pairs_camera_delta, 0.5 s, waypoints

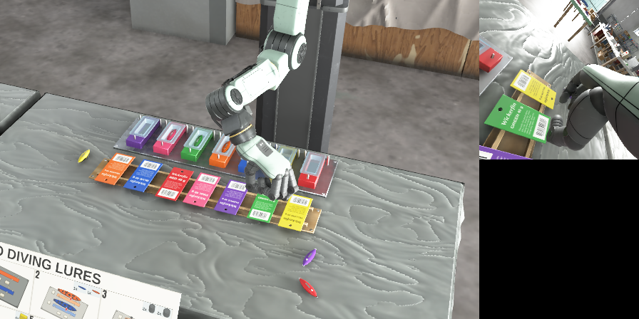R 71 93 1554, -5 87 50, 88 27 -38, 16, tips 22 32 129, 23 81 130, 8 52 90, -14 49 79. Base. Camera 1113, 2 -78 -62

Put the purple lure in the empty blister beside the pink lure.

position x=+66 y=+91 z=-70 rotation rx=+5.3 ry=+5.1 rz=-0.5 grip=+1 thumb thumb_x=+0 thumb_y=+0 thumb_z=+0 index index_x=+0 index_y=+0 index_z=+0 middle middle_x=+0 middle_y=+0 middle_z=+0 ring ring_x=+0 ring_y=+0 ring_z=+0 | base forward=+0 left=+0 turn_left=+0.0
